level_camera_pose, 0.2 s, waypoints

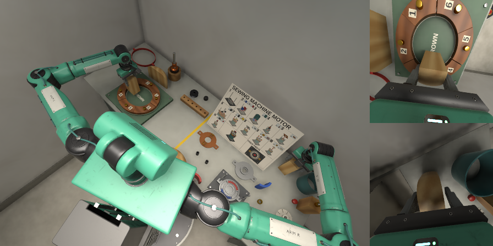R 608 929 265, 0 100 0, 54 0 -84, 69. L -291 886 757, 0 100 0, -70 0 -71, 53. Base. Camera 1015, 4 88 47, 100 -4 0
R652732316500600500554500416069 L427721439500600500430500429053 B500500500

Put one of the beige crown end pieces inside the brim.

R652732317 L427725440500600500430500429043
